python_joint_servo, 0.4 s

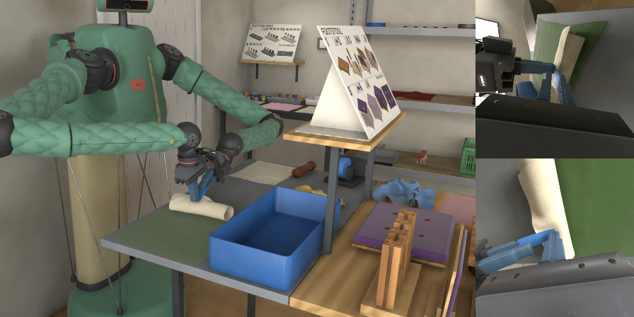R joints 64 69 -80 129 78 -76 59, 565 -288 853, 0 18 -98, 1 -98 -18, 0. L joints 57 26 -82 116 -114 36 -97, 564 -234 868, -1 -87 -50, 0 50 -87, 14. Torso joints 662. Base. Camera 1310 -1423 1385, -44 85 -28, 88 47 2
right.servo_j([1.115, 1.205, -1.391, 2.255, 1.370, -1.323, 1.029])
right.gripper.move(0.000)
left.servo_j([0.992, 0.448, -1.432, 2.021, -1.994, 0.631, -1.689])
left.gripper.move(0.014)
torso.move(0.662)
base.move(0.000, 0.000, 0.000)

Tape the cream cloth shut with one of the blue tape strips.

right.servo_j([1.110, 1.215, -1.392, 2.251, 1.369, -1.318, 1.018])
left.servo_j([0.985, 0.441, -1.435, 2.012, -2.001, 0.626, -1.693])
